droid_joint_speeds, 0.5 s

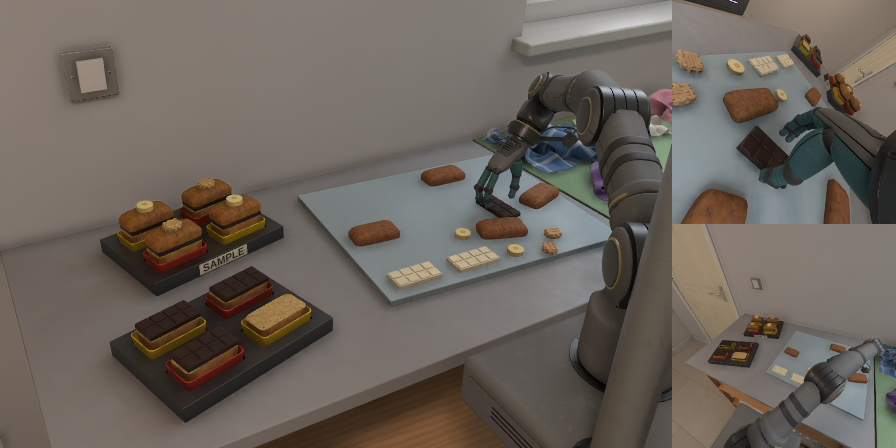R joints 31 62 6 48 26 91 -125, 523 -161 40, 0 0 -100, -4 100 0, 52, tips 13 7 104, 18 72 106, 4 72 105. Torso joints 535. Base. Camera -397 692 693, 76 -41 -51, -47 -88 1

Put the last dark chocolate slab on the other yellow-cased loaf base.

[0.00, 0.03, 0.00, 0.00, 0.00, -0.03, -0.01, 0.53, 0.000, 0.014, 0.000, 0.000, -0.016, 0.000, 0.000, -0.018, 0.000, 0.000, 0.000, 0.000, 0.000]
